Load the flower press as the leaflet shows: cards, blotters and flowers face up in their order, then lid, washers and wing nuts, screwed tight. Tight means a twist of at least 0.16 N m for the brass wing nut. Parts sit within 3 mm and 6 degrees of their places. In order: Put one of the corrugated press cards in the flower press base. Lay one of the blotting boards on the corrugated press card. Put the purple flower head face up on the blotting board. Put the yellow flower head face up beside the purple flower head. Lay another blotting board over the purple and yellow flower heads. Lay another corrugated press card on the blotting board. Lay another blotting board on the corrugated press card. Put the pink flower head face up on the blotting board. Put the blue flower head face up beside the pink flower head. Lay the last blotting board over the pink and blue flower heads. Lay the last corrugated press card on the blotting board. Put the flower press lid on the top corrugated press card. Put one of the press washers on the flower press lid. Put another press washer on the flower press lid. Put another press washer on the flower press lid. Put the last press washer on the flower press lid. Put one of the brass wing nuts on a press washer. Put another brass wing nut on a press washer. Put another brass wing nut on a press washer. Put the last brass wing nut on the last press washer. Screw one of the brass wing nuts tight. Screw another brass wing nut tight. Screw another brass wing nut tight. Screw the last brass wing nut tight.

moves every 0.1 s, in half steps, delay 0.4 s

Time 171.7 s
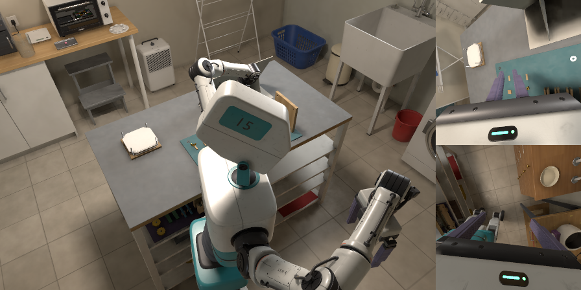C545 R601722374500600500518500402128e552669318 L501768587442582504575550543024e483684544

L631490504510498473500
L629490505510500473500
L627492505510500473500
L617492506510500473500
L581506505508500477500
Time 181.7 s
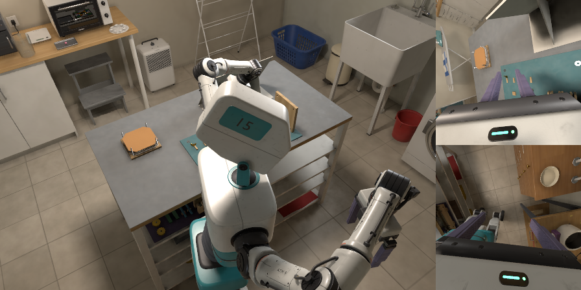C545 R601722373500600500518500402128e552669318 L499763591437577501571557541039e486685545

L634490512510498475500e568504502
L634490512512498475500
L634490512512500475500
L634490512510500473500
L634490514510498473500
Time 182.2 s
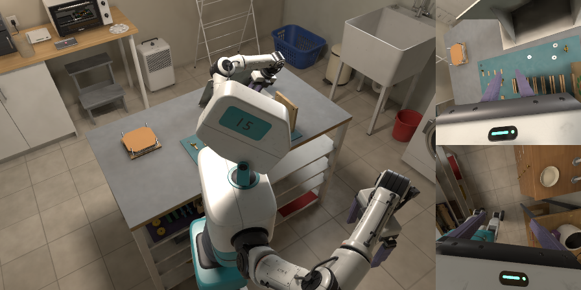C545 R601722374500600500518500402128e552669318 L535760594453588509580538546039e503686548

L632490514510498475500
L622492513510500475500
L585504511508500479500
L545516508507500483500
L517516507505500488500
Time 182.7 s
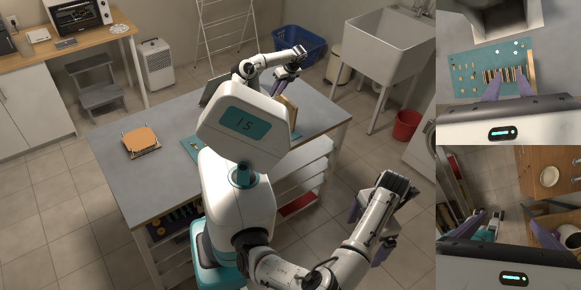C545 R601722374500600500518500402128e552669318 L571757597473594518585515550039e524687545

hold
hold
hold
hold
hold
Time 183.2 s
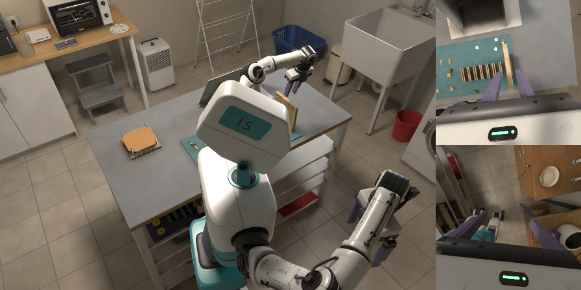C545 R601722374500600500518500402128e552669318 L587758599486596524587500550039e533689542

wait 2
L496520504
L493544509
L489560513500498502500
L489562515
L493554513
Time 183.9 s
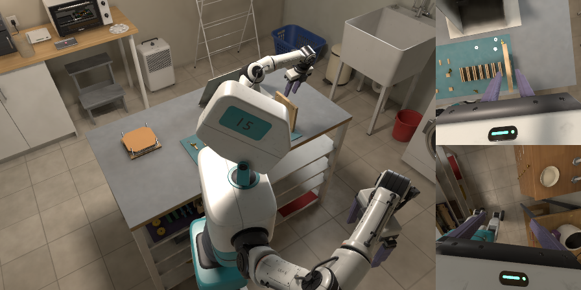C545 R601722374500600500518500402128e552669318 L587758599487596524587500550039e533689543

L495542508e495522512
L497528506
L496514504500500500460
L500504502
hold
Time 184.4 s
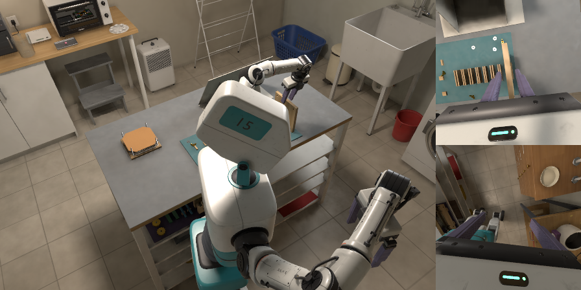C545 R601722374500600500518500402128e552669318 L585772602485596524586501551039e533694545

hold
hold
hold
L500494498
L500470498
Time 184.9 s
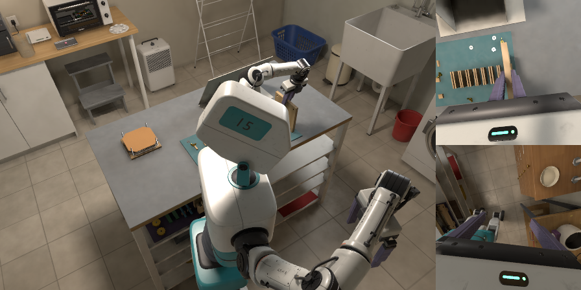C545 R601722374500600500518500402128e552669318 L584776603485596524586501551015e532697547

L498440500
L496406498
L486390497498500504500
L443416491493500517500
L398456485489502531500
L370482483485502539500
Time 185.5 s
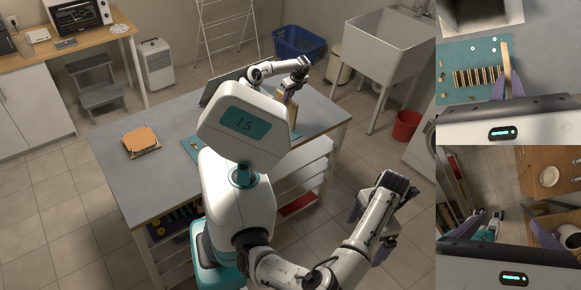C545 R601722374500600500518500402128e552669318 L584770603486596524586500551015e532695546

L362486482484502542500
L362490480482502542500
L364490480482500542500
L362492480480500542500e470486501
L362492480480500542500e481476490
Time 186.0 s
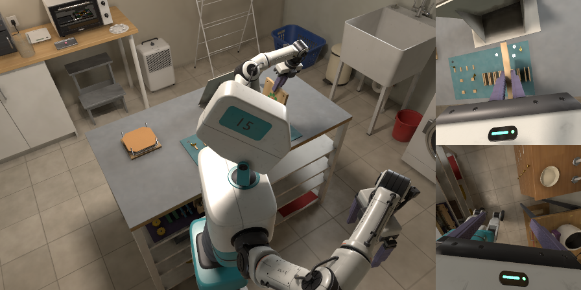C545 R601722374500600500518500402128e552669318 L565752600467593517585521549015e527688544

L362492480480498542500e487476487
L364492480480498542500e485484493
L366494482479498538500e487486493
L366496482479498536500e484490495
L366498480481498534500e474496500
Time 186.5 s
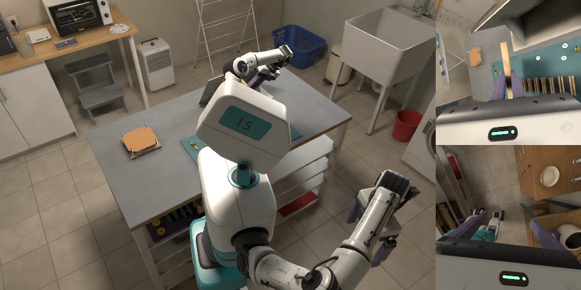C545 R601722374500600500518500402128e552669318 L528750595435576502570559541015e516684545

L368500482483498530500e468498503
L368504484484498525500e466498503
L370506483486498521500e468500503
L370508481488498519500e472502502
L372508483490498519500
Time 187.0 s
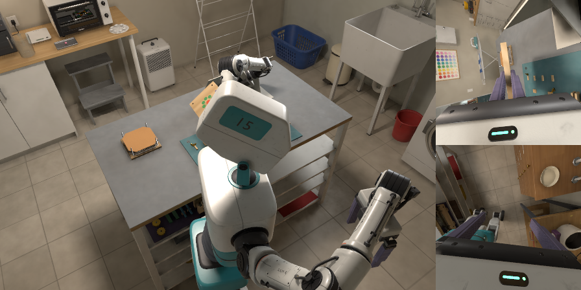C545 R601722374500600500518500402128e552669318 L491749590414550489545585528015e510680544

L372510483490496519500
L372514483487496517500
L372516483487498517500
L372516483489498517500
L374516483489496517500
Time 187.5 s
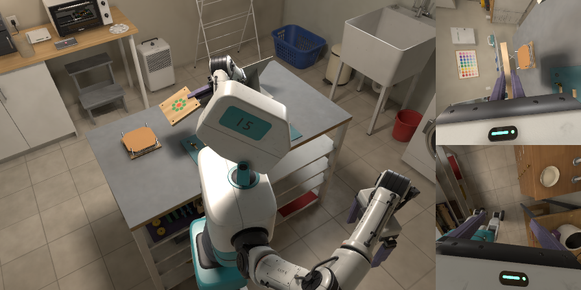C545 R601722374500600500518500402128e552669318 L456751585407531482528594518015e501680544

L376520485489496517500
L390534486489498517500
L411550488491500513500
L443566493495500508500
L472578496
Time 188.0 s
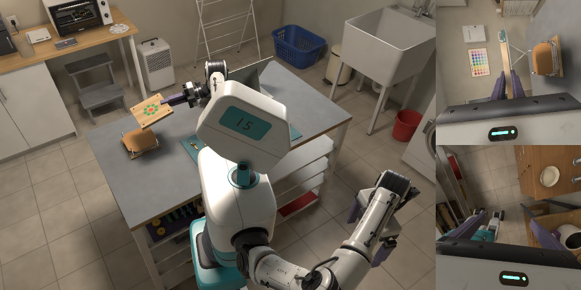C545 R601722374500600500518500402128e552669318 L422756581404516476514599509015e496688549

L490588499498502504500
L498588500
L500572498
L500552498
L500526500
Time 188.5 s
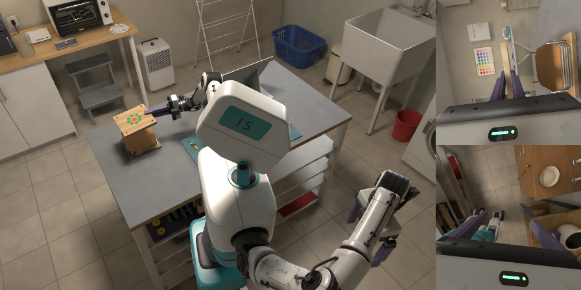C545 R601722374500600500518500402128e552669318 L402771578404506473505600503015e491708556

L500508500
hold
hold
hold
hold
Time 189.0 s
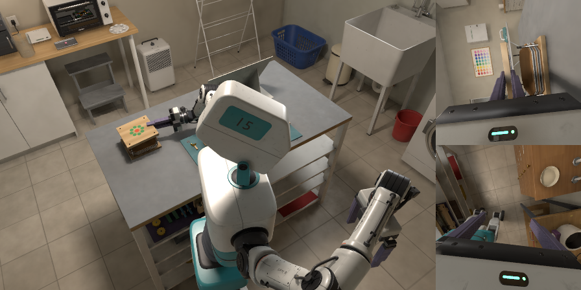C545 R601722374500600500518500402128e552669318 L402788578404505474504600503015e488724558

L500498500498500502500
hold
hold
hold
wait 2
L500496498
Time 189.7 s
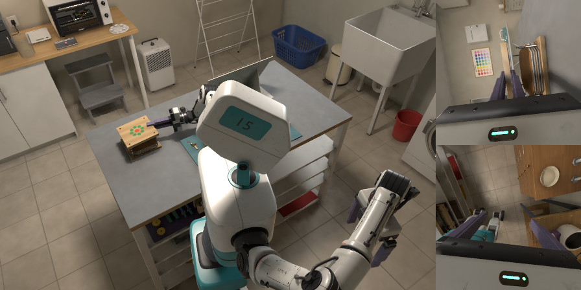C545 R601722374500600500518500402128e552669318 L402789578404505474504600503015e488724558

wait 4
L500502502
L502506504
L502508504
L500508504
L500508502
L500508500
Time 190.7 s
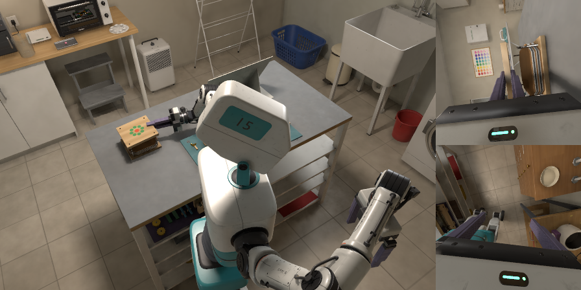C545 R601722374500600500518500402128e552669318 L402789578404505474504600503015e488724558

L500508500
L500508500
L500508500
L500508500
L502510500
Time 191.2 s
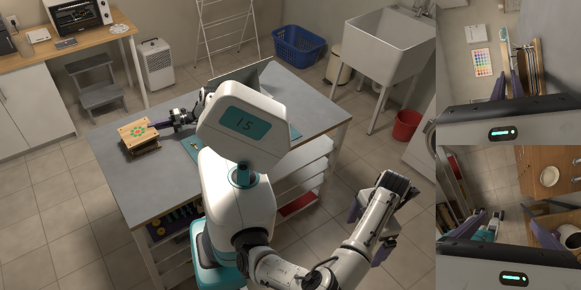C545 R601722374500600500518500402128e552669318 L402791579404505474504600502015e488727558

L502510500
L500508500
L500508500500498500514
hold
L502500500
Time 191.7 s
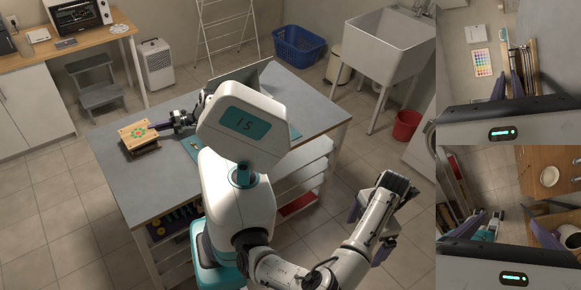C545 R601722374500600500518500402128e552669318 L402794579404504474504600502015e487730557

hold
hold
hold
L500500500500500500500
hold
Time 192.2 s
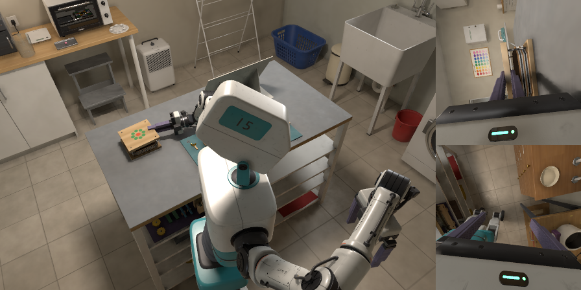C545 R601722374500600500518500402128e552669318 L402796579404505474504600502015e487732557

hold
L510498505
L521498512
L527498516
L530500517
